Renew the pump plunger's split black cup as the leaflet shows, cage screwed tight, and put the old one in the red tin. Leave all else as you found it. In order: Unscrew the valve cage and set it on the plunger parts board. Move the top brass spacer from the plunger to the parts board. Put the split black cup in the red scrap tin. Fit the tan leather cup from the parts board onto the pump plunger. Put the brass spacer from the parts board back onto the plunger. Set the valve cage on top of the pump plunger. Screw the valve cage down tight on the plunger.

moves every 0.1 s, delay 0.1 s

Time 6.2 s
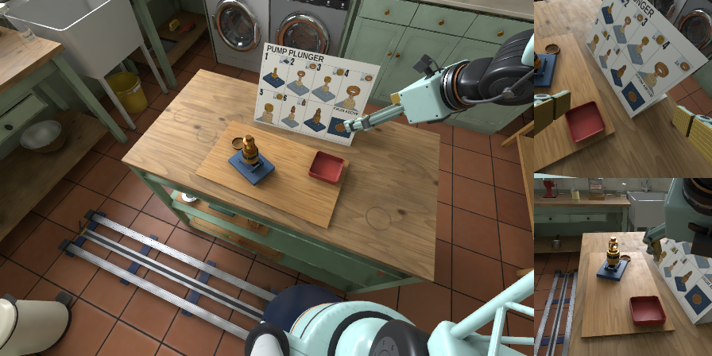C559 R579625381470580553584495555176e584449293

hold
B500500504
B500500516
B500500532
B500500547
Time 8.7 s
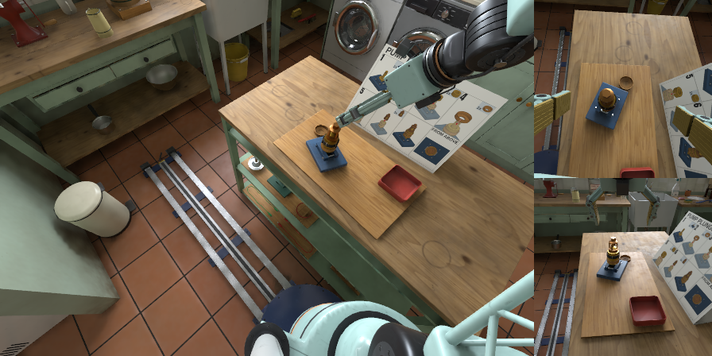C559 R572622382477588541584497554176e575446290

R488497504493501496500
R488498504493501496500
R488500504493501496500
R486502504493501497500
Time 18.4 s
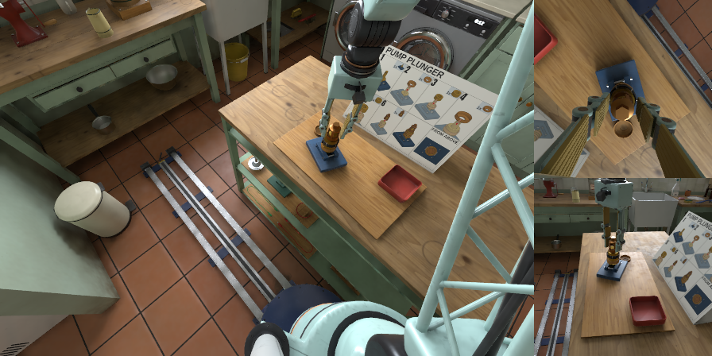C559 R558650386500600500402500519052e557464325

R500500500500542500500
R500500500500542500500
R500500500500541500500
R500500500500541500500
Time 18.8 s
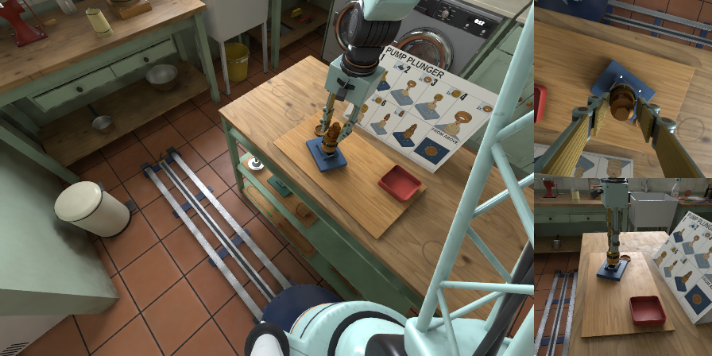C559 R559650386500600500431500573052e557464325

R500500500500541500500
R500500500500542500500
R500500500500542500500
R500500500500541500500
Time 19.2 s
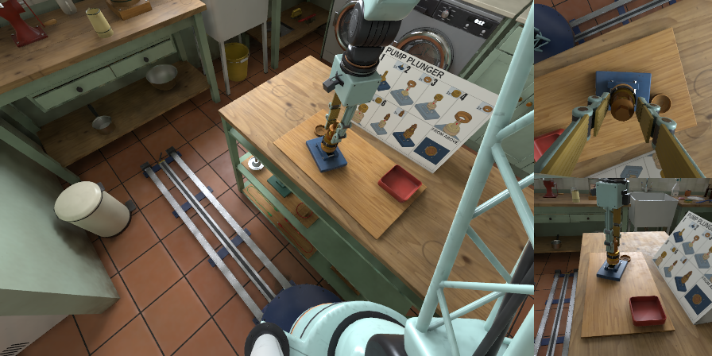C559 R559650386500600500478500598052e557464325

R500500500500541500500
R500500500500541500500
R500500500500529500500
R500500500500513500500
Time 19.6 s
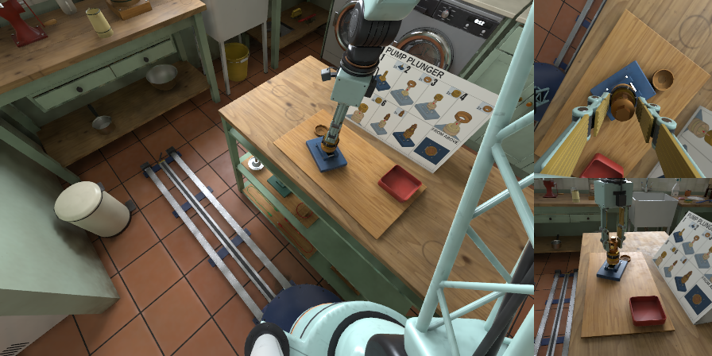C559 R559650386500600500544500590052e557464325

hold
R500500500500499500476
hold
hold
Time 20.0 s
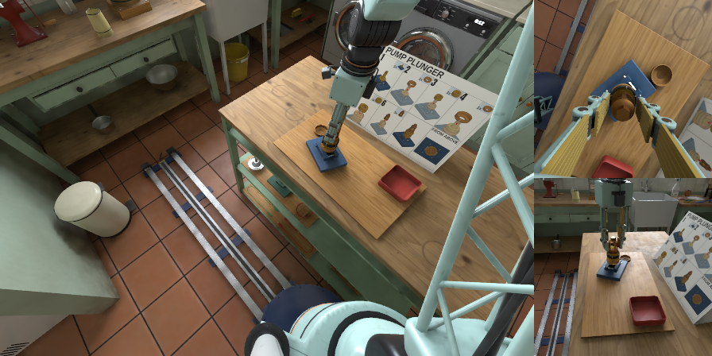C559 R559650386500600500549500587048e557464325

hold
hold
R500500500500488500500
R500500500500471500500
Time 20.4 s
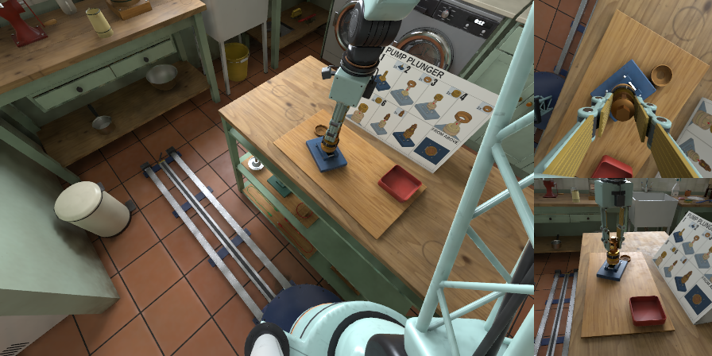C559 R559650386500600500547500588041e557464325

R500500500500461500500
R500500500500458500500
R500500500500458500500
R500500500500459500500
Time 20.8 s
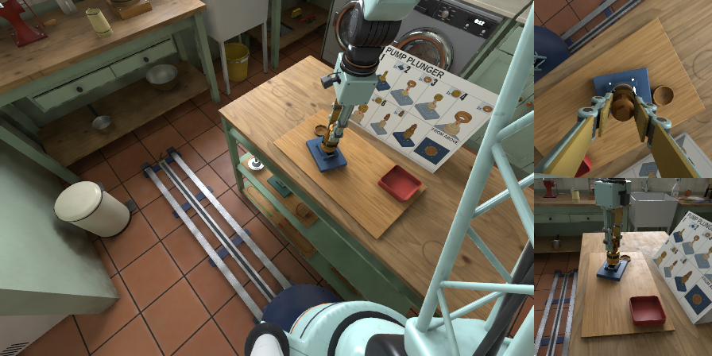C559 R558650386500600500492500600041e557464325

R500500500500459500500
R500500501500458500500
R500500501500458500500
R500500501500459500500
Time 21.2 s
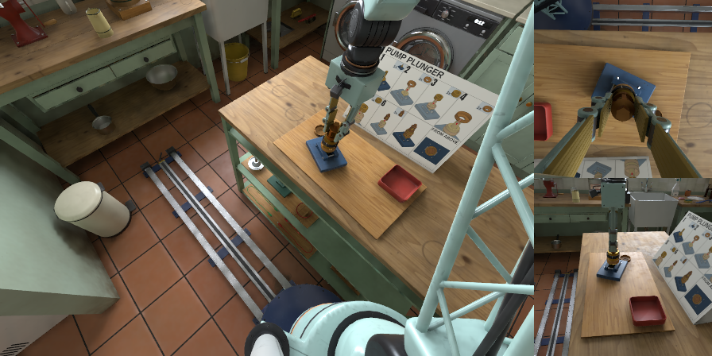C559 R559650386500600500436500577041e557464325

R500500501500459500500
R500500501500458500500
R500500501501458500500
R500500501501459500500
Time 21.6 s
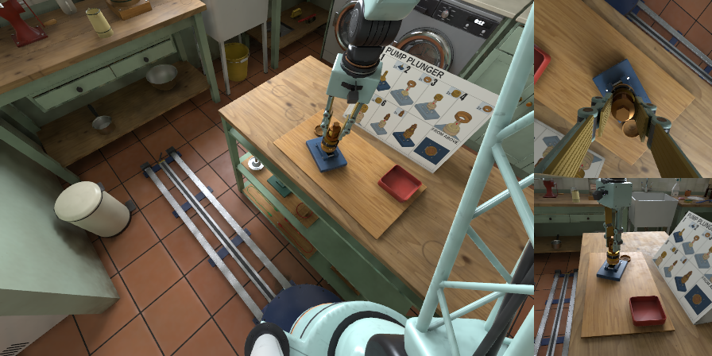C559 R559650386500600499403500526041e557464325

R499500501500459500500
R499500501500458500500
R499500501500458500500
R499500501501458501500
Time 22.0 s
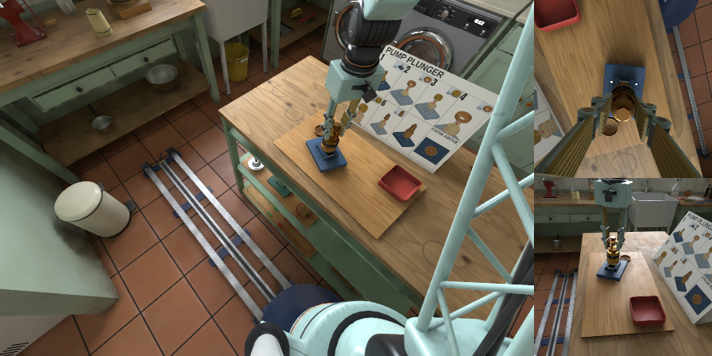C559 R559650386500600500406500465041e557464325

R499500501500459500500
R499500501500459500500
R499500501500458500500
R499500501500458501500
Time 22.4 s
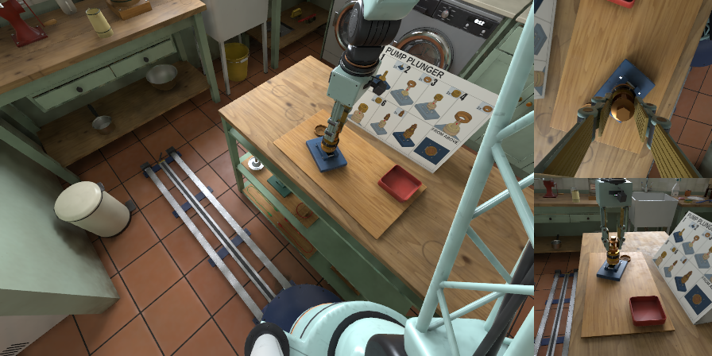C559 R559650386501600500443500418041e557464324

R498500501500458501500
R498500501500459501500
R498500501500458500500
R499500500500458500500
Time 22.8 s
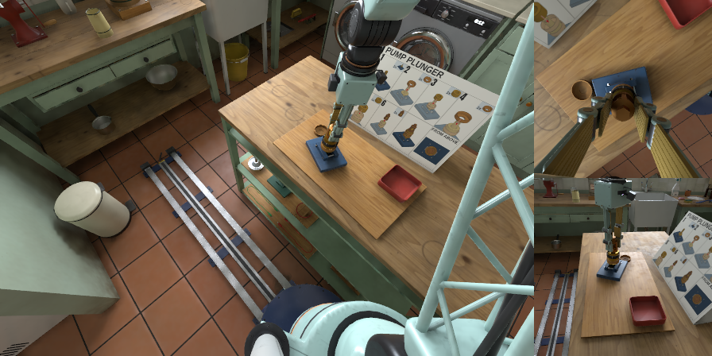C559 R559650386500600500501500400041e557464324

R498500500500459501500
R498500500500459501500
R498500500500458500500
R498500500500458500500
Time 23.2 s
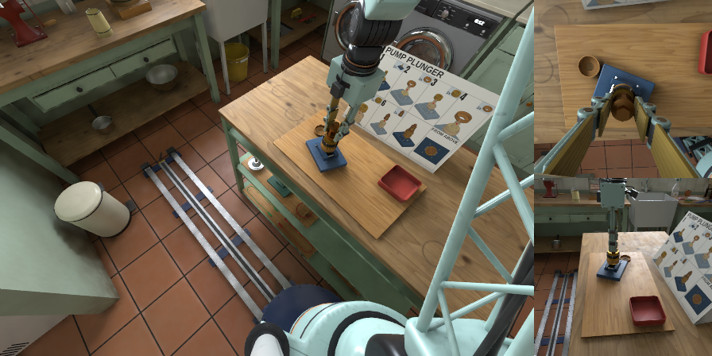C559 R559649386500600500559500419041e557464324

R499500500499458501500
R499500500499458501500
R499500499500465500500
R499500499501481500500
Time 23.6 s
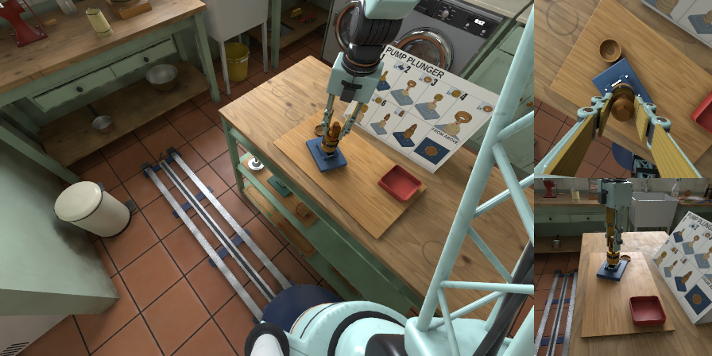C559 R559649386500600499595500468041e557464325

R499500499500494500500
hold
hold
R499500500500501500511
hold
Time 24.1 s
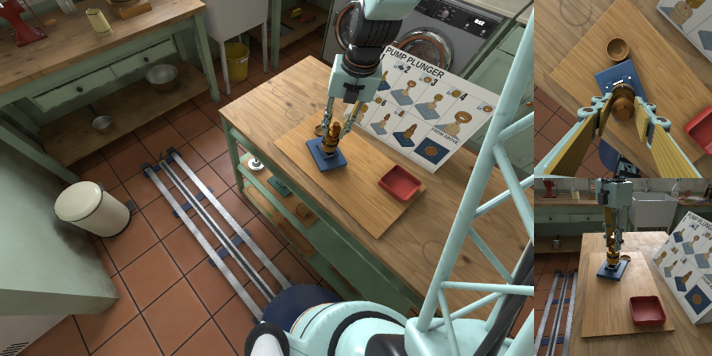C559 R559649386500600500598500478041e557464324

hold
hold
hold
hold
R500500500500507500500
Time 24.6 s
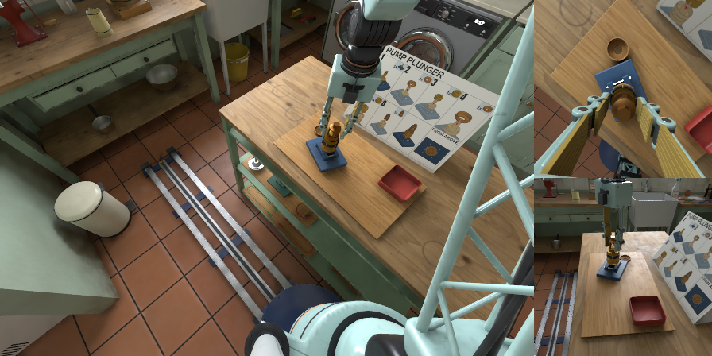C559 R559649386500600500597500477052e557464324

R500500500500522500500
R500500500500535500500
R500500500500541500500
R500500500500542500500
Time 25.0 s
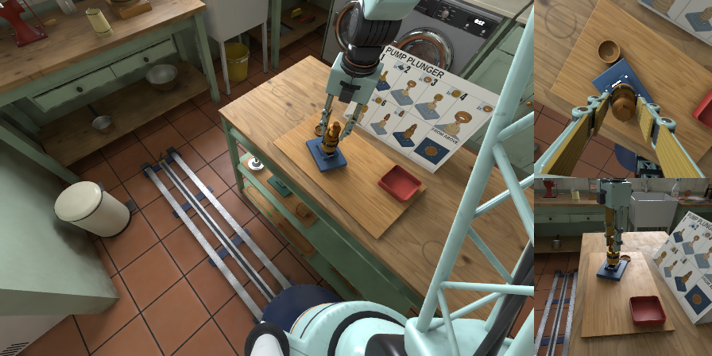C559 R559649386500600500591500458052e557464324

R500500500500542500500
R500500500500542500500
R500500500500542500500
R500500500500541500500
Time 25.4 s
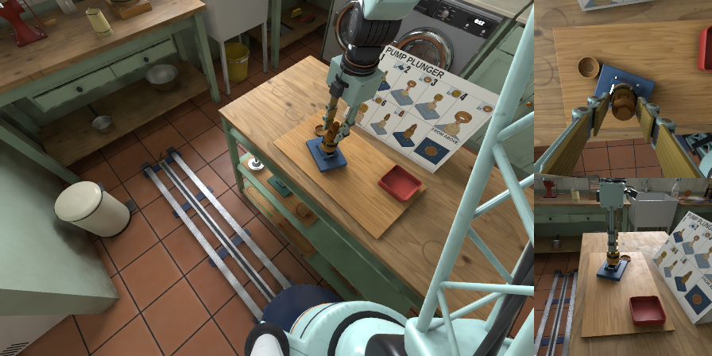C559 R559649386500600500542500409052e557464324

R500500500500541500500
R500500500500541500500
R500500500500542500500
R500500500500542500500
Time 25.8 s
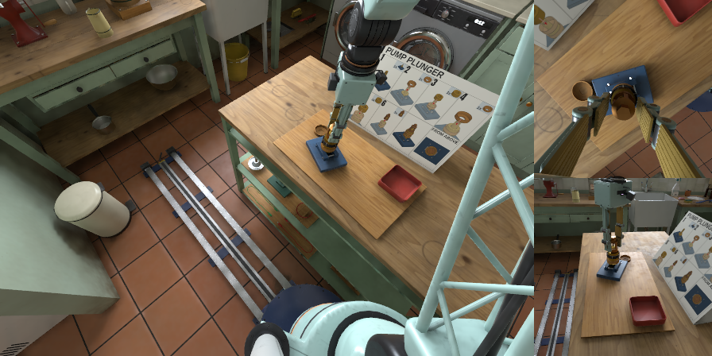C559 R559649386500600500482500402052e557464324

R500501500500541500500
R500501500500541500500
R500500500500542500500
R500499499500542500500
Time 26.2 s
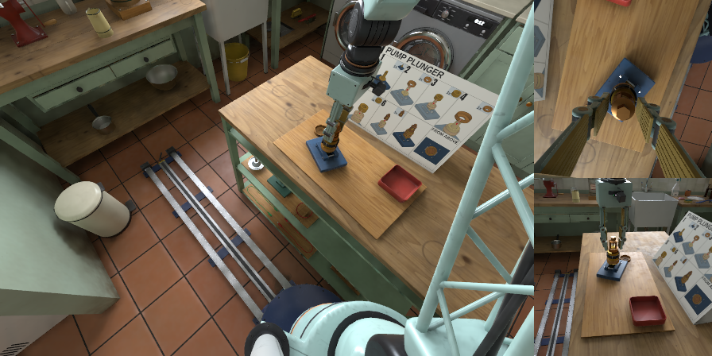C559 R559650386500600500429500430052e557464324

R500500500500541500500
R500500500500541500500
R500500500500541500500
R500500500500541500500
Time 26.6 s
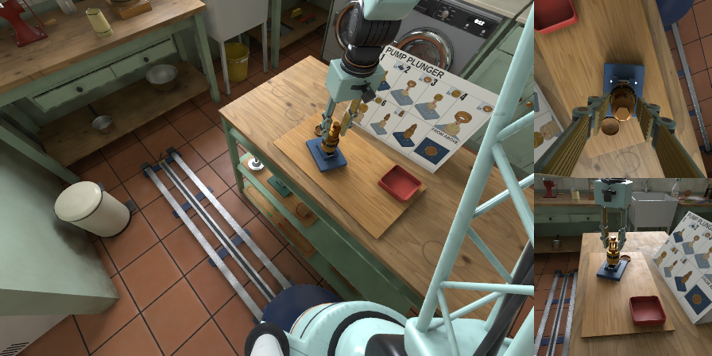C559 R559650386500600500401500484052e557464324

R500500500500541500500
R500500500500542500500
R500500500500542500500
R500500500500542500500
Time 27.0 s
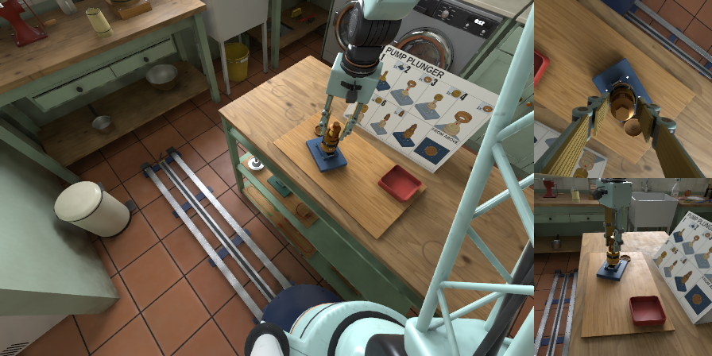C559 R559649386500600500410500544052e557464324

R500500500500541500500
R500500500500541500500
R500500500500541500500
R500500500500542500500
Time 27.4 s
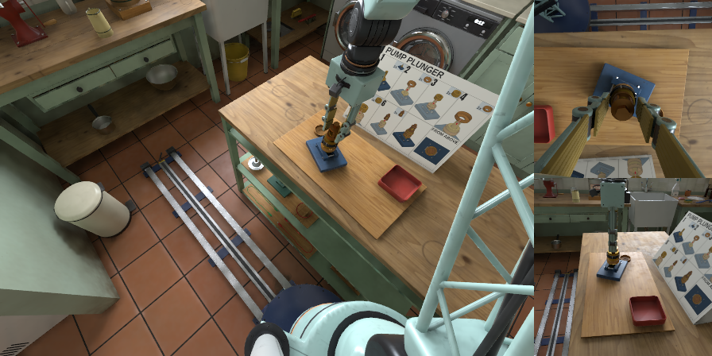C559 R559649386500600500452500588052e557464324

R500500500500542500500
R500500500500541500500
R500500500500541500500
R500500499501540500500
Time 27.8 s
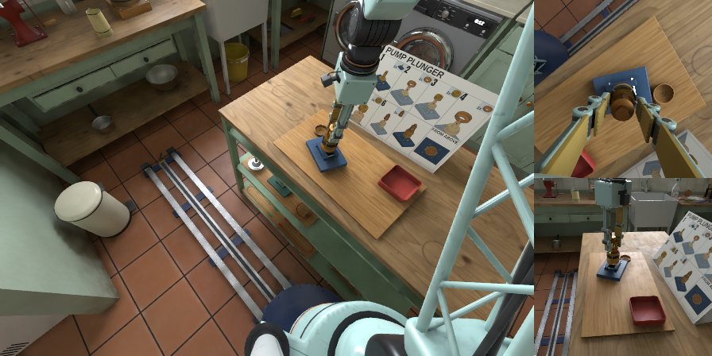C559 R559650386500600500512500599052e557464324

R500500500500526500500
R500500500500510500500
hold
R500500500500499500476
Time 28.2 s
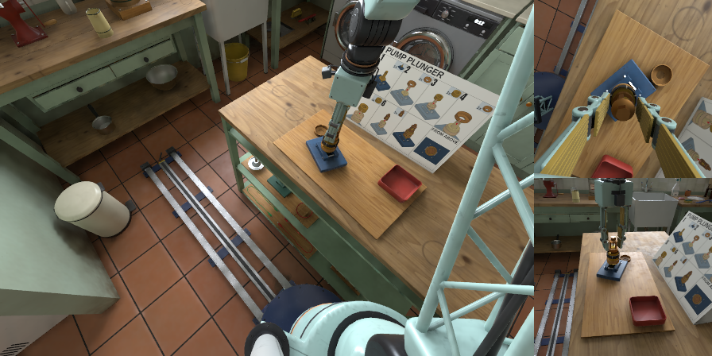C559 R559649386500600500549500587052e557464324

hold
hold
hold
hold
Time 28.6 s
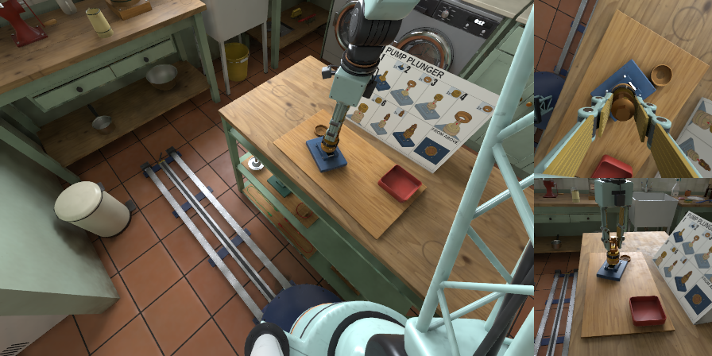C559 R559649386500600500548500588041e557464324

hold
R500500500500498500500
R500500500500485500500
R500500500500469500500
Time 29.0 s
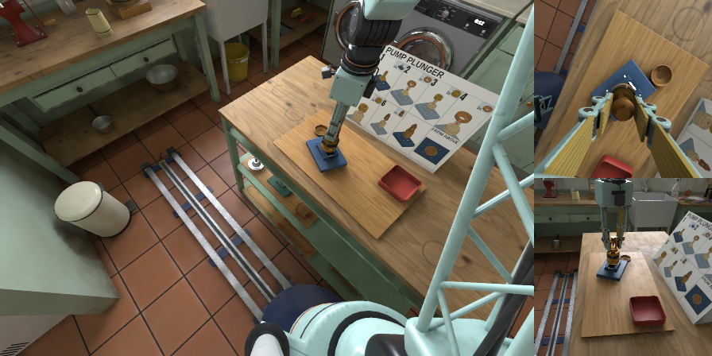C559 R559649386500600500547500588040e557464324

R500500500500460500500
R500500500500458500500
R500500500500458500500
R500500500500458500500
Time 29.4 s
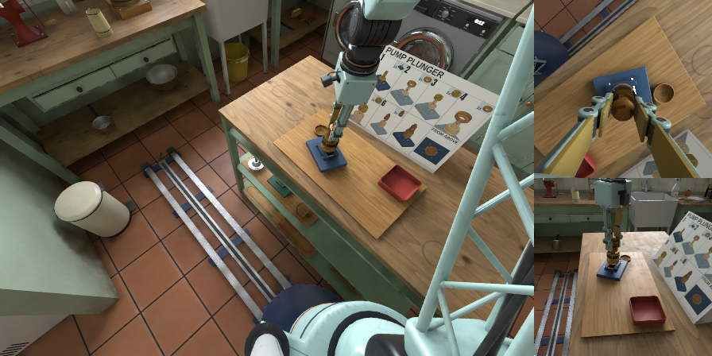C559 R559649386500600500505500600040e557464324

R500500500500459500500
R500500501500459500500
R500500501500458500500
R500500501500458500500
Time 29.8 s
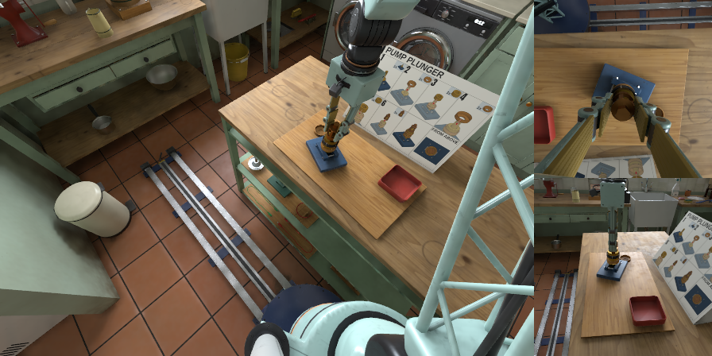C559 R559649386500600500440500580040e557464324

R500500501500459500500
R500500501501459500500
R500500501501458500500
R499500500500458500500
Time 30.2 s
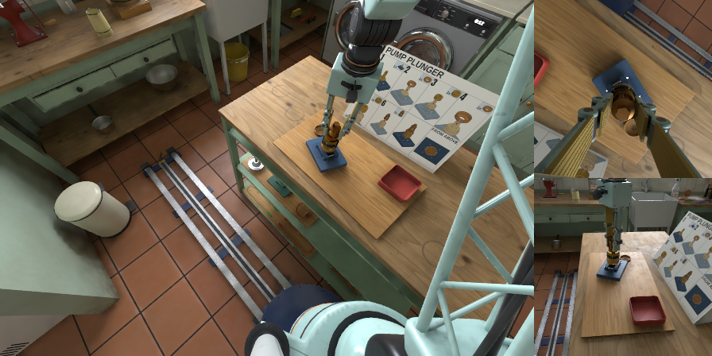C559 R559649386500600500405500531040e557464324

R499500501500459500500
R499500501500459500500
R499500500500458500500
R499500500500458500500
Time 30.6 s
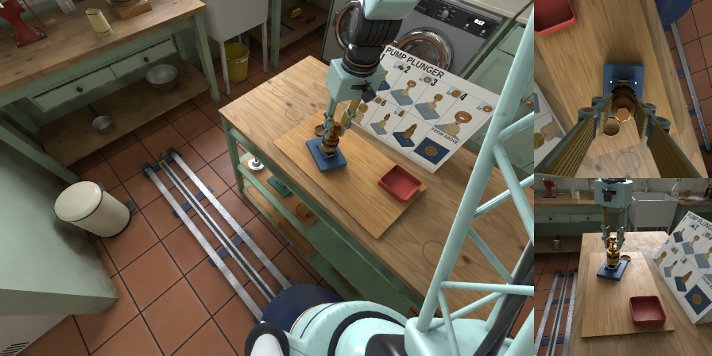C559 R559649386500600500405500470040e557464324

R499500500500459500500
R499500500500459500500
R499500500500458500500
R499500500500458500500
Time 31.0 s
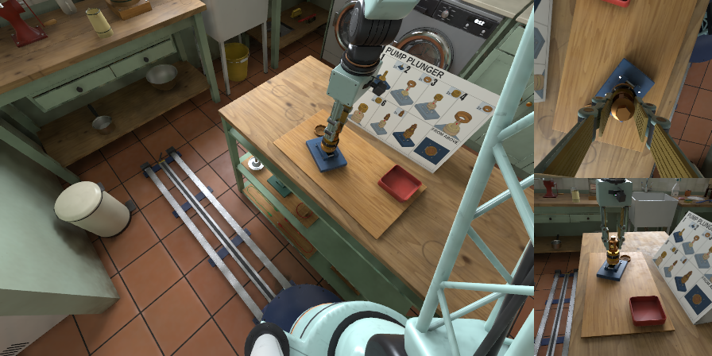C559 R559649386500600500439500421040e557464324

R499500500500458500500
R499500500500459500500
R499500500500459500500
R499500500500458500500
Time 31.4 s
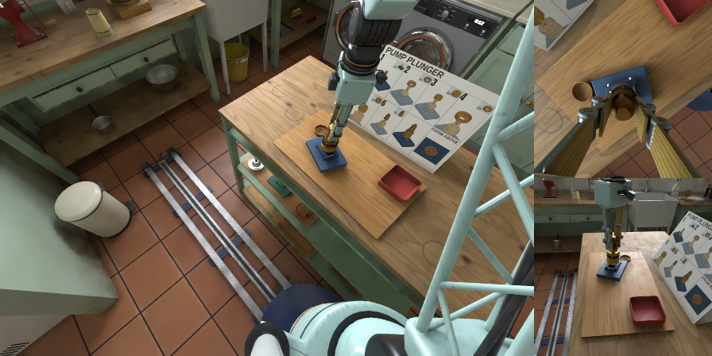C559 R559649386500600500497500400040e557464324

R499500500500458500500
R499500500500459500500
R499500500500459500500
R499500500500458500500
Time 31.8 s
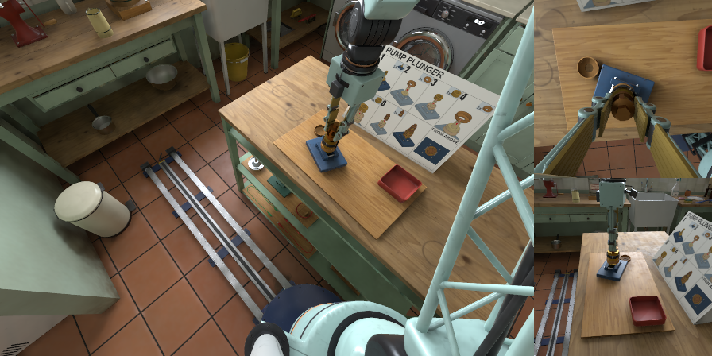C559 R559649386500600500555500416040e557464324

R499500500500458500500
R499500500500458500500
R499500500500467500500
R499500500500484500500
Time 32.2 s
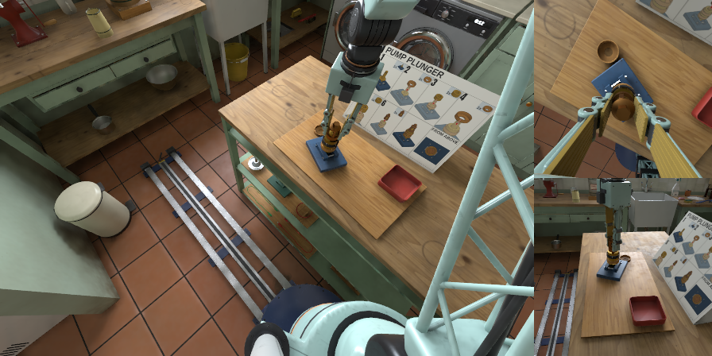C559 R559649386500600500593500464040e557464324

hold
hold
R499500500500501500512
hold
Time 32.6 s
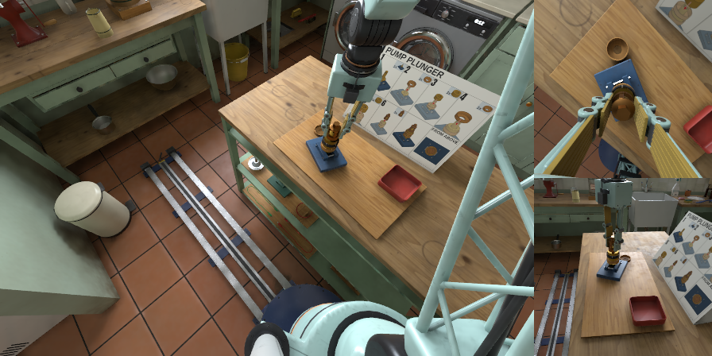C559 R559649386500600500597500478040e557464324

hold
hold
R500500500500503500500
R500500500500517500500
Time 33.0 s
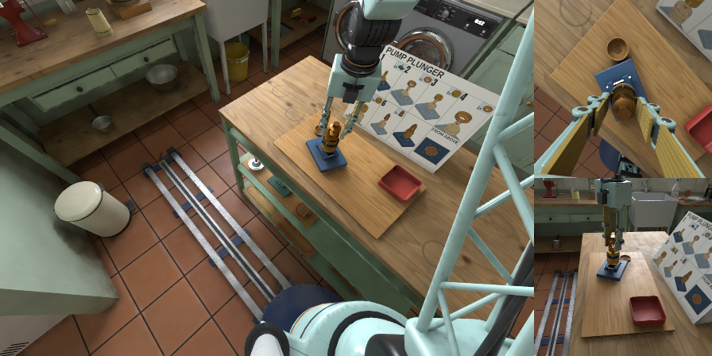C559 R558649386500600500597500477052e557464324

R500500500500532500500
R500500500500541500500
R500500500500542501500
R500500500500542501500
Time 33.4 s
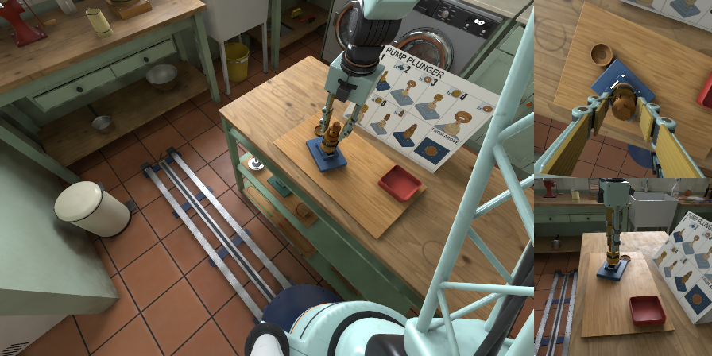C559 R558649386500600500576500435052e557464324

R501500500500541500500
R500500500500542500500
R500500500500542500500
R500500500500541500500
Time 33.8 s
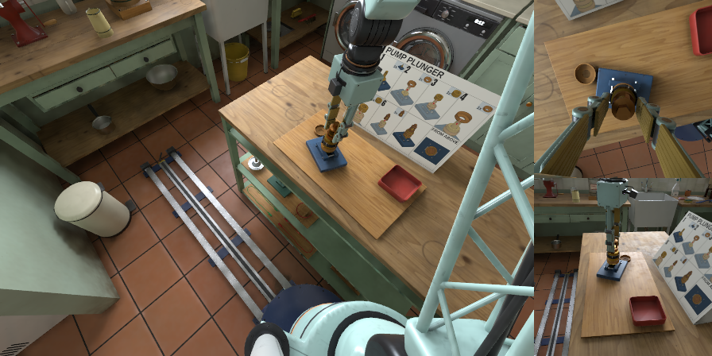C559 R559649386500600500532500405052e557464324

R500500500500541500500
R500500500500542500500
R500500500500541500500
R500500500500541500500
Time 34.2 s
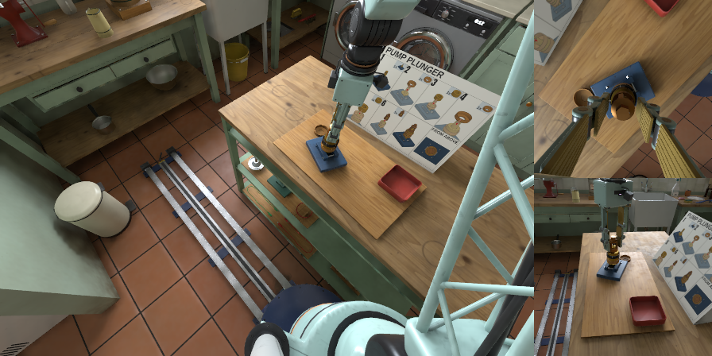C559 R559649386500600500471500404052e557464324

R500500500500542500500
R500500500500542500500
R500500500500541500500
R500500500500541500500
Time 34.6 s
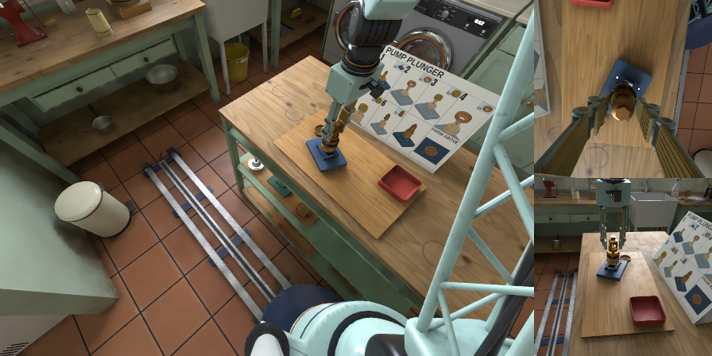C559 R559649386500600500417500445052e557464324

R500500500500541501500
R500500500500542501500
R500500500500541500500
R500500500500541500500
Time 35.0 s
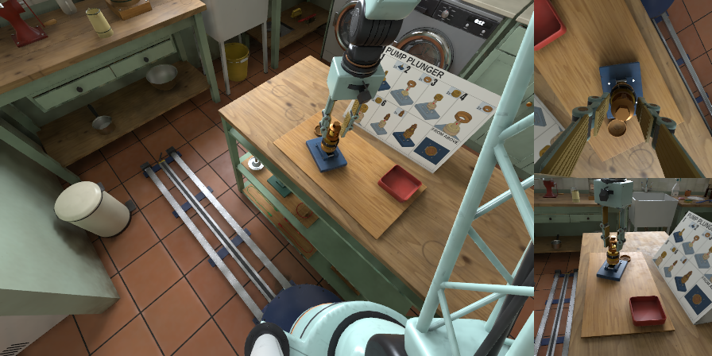C559 R559649386500600500400500503052e557464324

R500500500500541500500
R500500500500542500500
R499500500500542500500
R500500500500541500500
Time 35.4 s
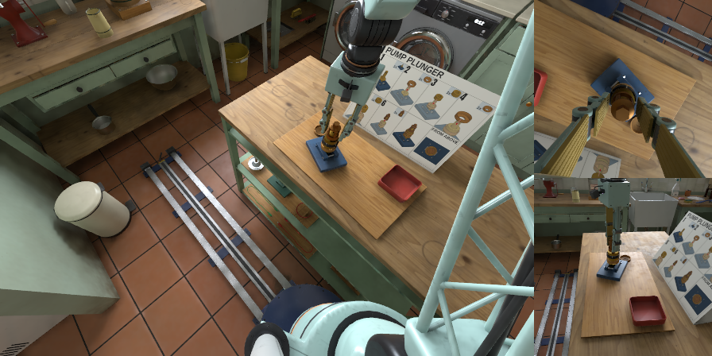C559 R558649386500600500420500560052e557464324

R500500500500541500500
R500500500500541500500
R500500500500541500500
R500500500500542501500
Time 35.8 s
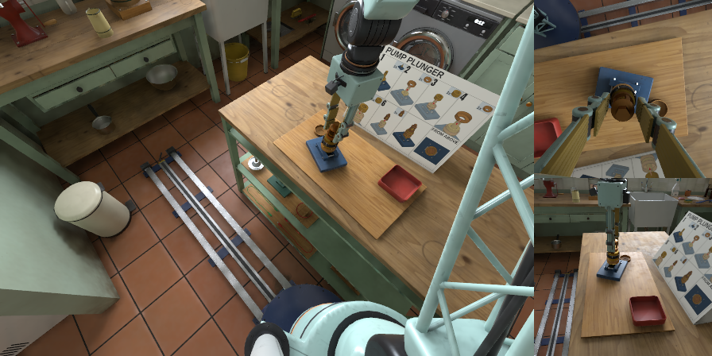C559 R558649386500600500469500595052e557464324

R500500500500542501500
R500500500500541500500
R500500500500541500500
R500500500500531500500
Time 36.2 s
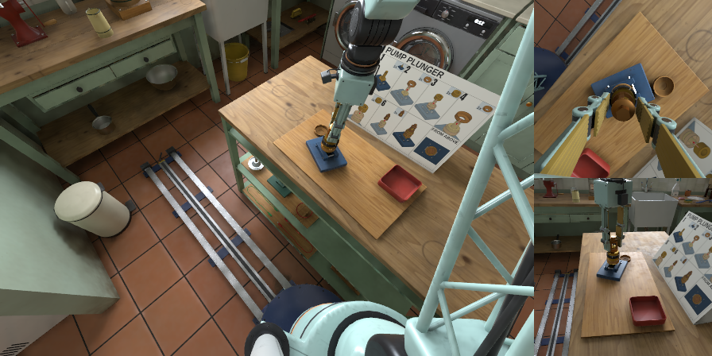C559 R558649386500600500529500596052e557464324

R501500500500515500500
hold
R500500500500499500476
hold
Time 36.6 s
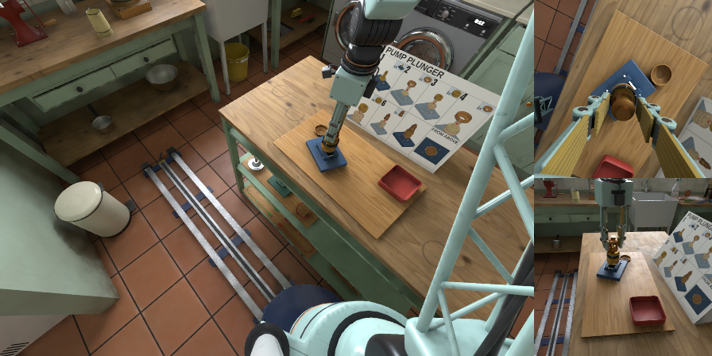C559 R559649386500600500549500587052e557464324

hold
hold
hold
R500500500500489500500
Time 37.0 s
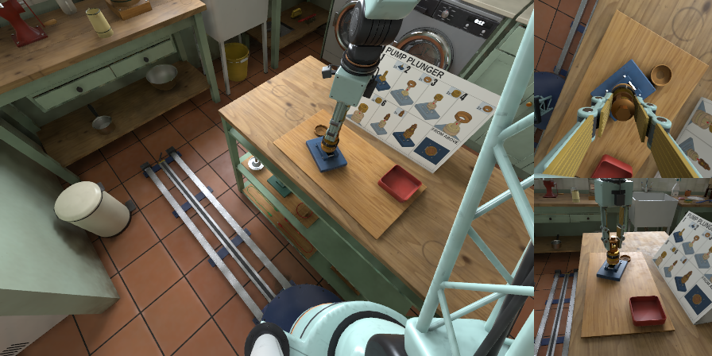C559 R559649386500600500548500588041e557464324

R500500500500473500500
R500500500500462500500
R500500500500459500500
R500500500500458500500
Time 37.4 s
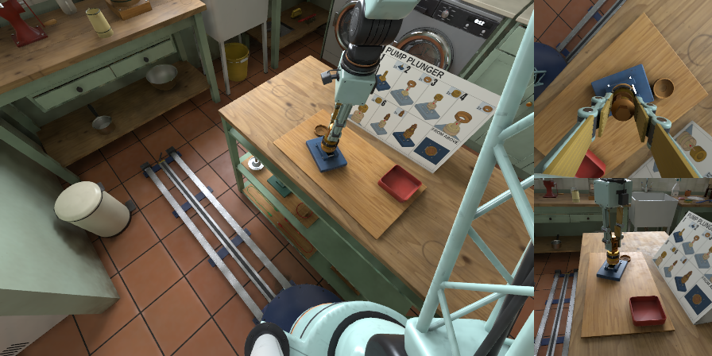C559 R559649386500600500510500600041e557464324

R500500500500458500500
R500500500500458500500
R500500500500458500500
R500500501500459500500
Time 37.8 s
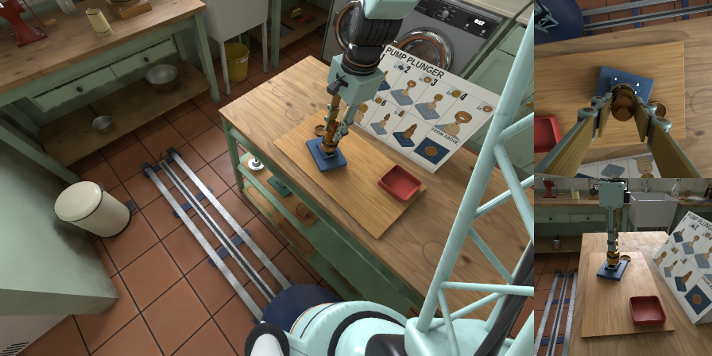C559 R559649386500600500450500587041e557464324

R500500501500459500500
R500500501500458500500
R500500501500458500500
R500500501501459500500
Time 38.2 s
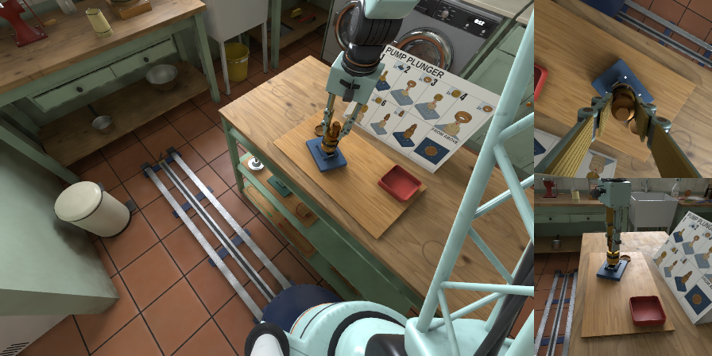C559 R559649386500600500409500542041e557464324

R499500501501459500500
R499500501500458500500
R499500501500458500500
R499500501500458500500
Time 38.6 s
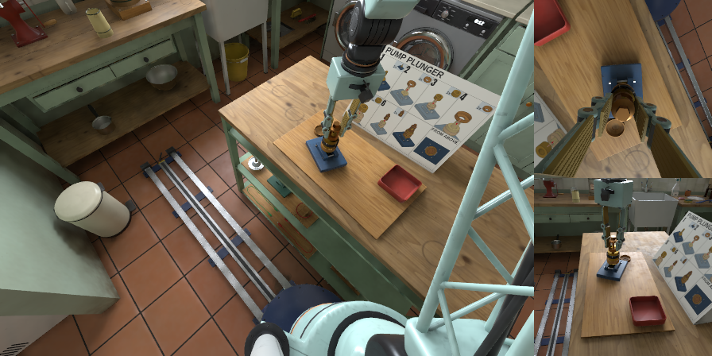C559 R559649386500600499402500482041e557464324

R499500501501459500500
R499500501501459500500
R499500501500458500500
R499500501500458500500
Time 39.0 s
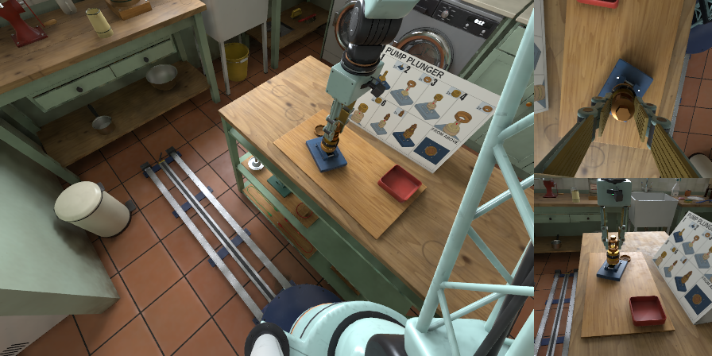C559 R559649386500600500430500429041e557464324

R499500501500458500500
R499500500500458501500
R499500500500458501500
R499500500500459501500
